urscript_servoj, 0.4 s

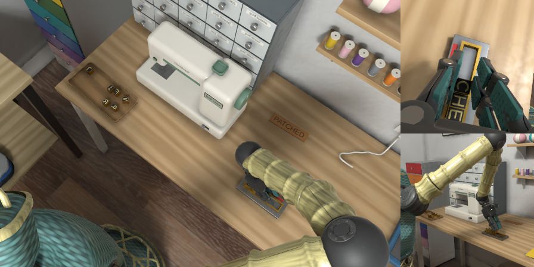R joints 141 39 12 126 92 70 163, 551 -443 66, -11 -54 -84, -98 21 0, 23. Torso joints 542. Camera 176 -281 1286, 36 11 -93, 44 -90 6
servoj([2.4598, 0.6758, 0.2044, 2.2001, 1.6031, 1.2261, 2.8428])
rq_move(202)
set_torso([0.542])

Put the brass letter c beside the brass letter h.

servoj([2.4446, 0.6717, 0.2086, 2.2001, 1.5970, 1.2189, 2.8563])
rq_move(223)
